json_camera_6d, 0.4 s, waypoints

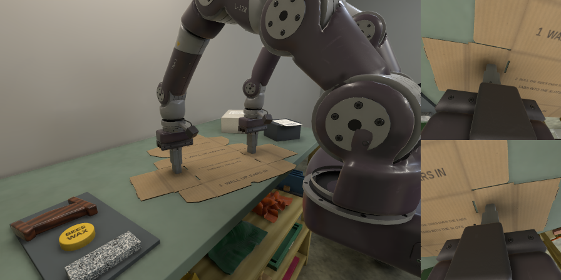R 153 36 787, 2 95 30, 86 -16 48, 0. L -102 86 645, 2 95 30, 86 -17 48, 0. Base. Camera 285, -2 -96 -30
{"right": {"position": [0.153, 0.036, 0.787], "rotation": [-0.507, -0.248, 0.826, 0.862, -0.164, 0.479], "gripper": 0.000}, "left": {"position": [-0.102, 0.086, 0.645], "rotation": [-0.508, -0.250, 0.824, 0.861, -0.168, 0.480], "gripper": 0.000}, "base": [0.000, 0.000, 0.000]}

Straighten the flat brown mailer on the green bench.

{"right": {"position": [0.131, 0.034, 0.810], "rotation": [-0.618, -0.226, 0.753, 0.786, -0.199, 0.585], "gripper": 0.000}, "left": {"position": [-0.101, 0.094, 0.636], "rotation": [-0.624, -0.228, 0.747, 0.781, -0.201, 0.591], "gripper": 0.000}, "base": [0.000, 0.000, 0.000]}
